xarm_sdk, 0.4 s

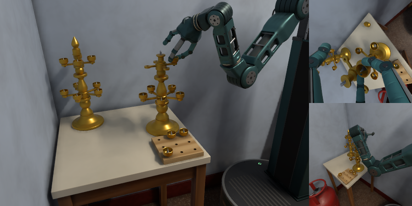R 544 -77 1033, 33 -45 -83, -22 82 -53, 71, tips 0 -80 153, 10 6 152, -34 20 153. Base. Camera 893 815 1252, -25 -88 -41, -96 29 -3
arm.set_servo_cartesian([543.9, -77.3, 1032.9, -147.6, 9.9, -159.1])
arm.set_gripper_position(409)
arm.move_thumb(0.0, -80.2, 152.7)
arm.move_index(10.2, 5.9, 152.4)
arm.move_middle(-34.3, 19.8, 153.2)
base.move(0.0, 0.0, 0.0)

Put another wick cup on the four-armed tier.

arm.set_servo_cartesian([544.1, -77.1, 1032.9, -147.6, 9.9, -159.1])
arm.set_gripper_position(456)
arm.move_index(14.6, 7.7, 152.3)
arm.move_middle(-41.2, 23.4, 154.1)
base.move(0.1, 0.0, 0.0)
